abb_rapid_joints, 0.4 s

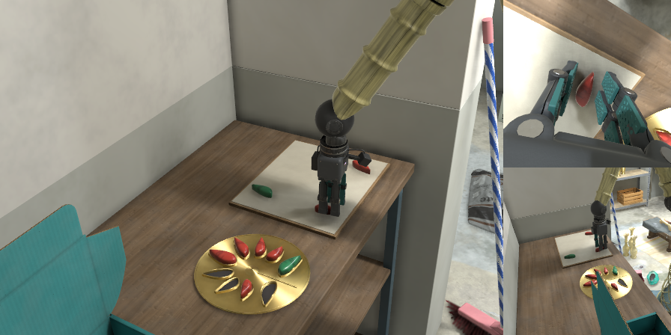R joints 161 19 -17 125 -21 -32 15, 551 -436 45, 1 0 -100, 33 94 0, 37. Torso joints 484. Camera 640 731 896, 7 -84 -54, -100 -5 -6
MoveAbsJ [160.8,18.6,-17.1,124.9,-21.3,-32.1,14.6], vmax, fine, tool0;
g_MoveTo 37.4;
Set_torso [484.3];

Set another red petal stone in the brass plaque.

MoveAbsJ [160.1,18.7,-17.1,125.1,-21.3,-31.2,14.7], vmax, fine, tool0;
